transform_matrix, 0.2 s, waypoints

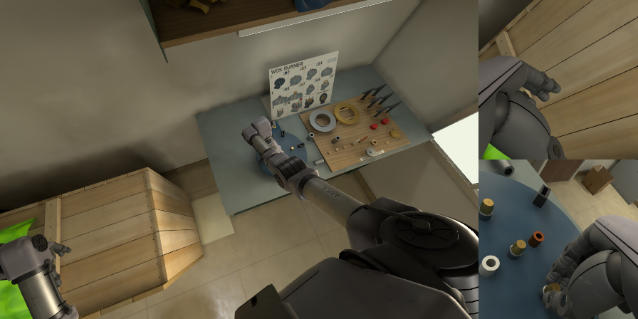R 421 -376 63, 1 0 -100, -98 -21 -1, 5, tips 15 35 124, 21 56 125, 5 54 125, -12 43 56, -28 40 51. L 411 524 292, -54 21 -81, -84 -13 52, 96, tips 15 12 123, 26 -105 124, 5 -106 125, -16 -106 122, -40 -102 103. Base. Camera 208 -29 943, 31 -19 -93, -53 -85 0
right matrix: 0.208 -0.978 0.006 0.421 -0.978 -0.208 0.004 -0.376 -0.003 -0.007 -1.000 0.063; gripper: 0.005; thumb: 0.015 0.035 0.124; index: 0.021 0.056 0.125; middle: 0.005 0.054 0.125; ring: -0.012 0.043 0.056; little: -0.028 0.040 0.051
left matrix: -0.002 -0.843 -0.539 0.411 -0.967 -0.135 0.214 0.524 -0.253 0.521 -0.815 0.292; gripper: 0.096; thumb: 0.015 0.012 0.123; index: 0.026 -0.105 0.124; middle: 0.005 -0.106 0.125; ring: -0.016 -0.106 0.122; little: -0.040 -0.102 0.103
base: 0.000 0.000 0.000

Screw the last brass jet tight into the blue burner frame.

right matrix: 0.210 -0.978 0.002 0.421 -0.978 -0.210 0.007 -0.376 -0.007 -0.004 -1.000 0.064; gripper: 0.000; thumb: 0.018 0.048 0.120; index: 0.020 0.050 0.122; middle: 0.005 0.050 0.123; little: -0.027 0.040 0.051
left matrix: -0.002 -0.842 -0.539 0.410 -0.967 -0.135 0.214 0.524 -0.253 0.522 -0.815 0.292
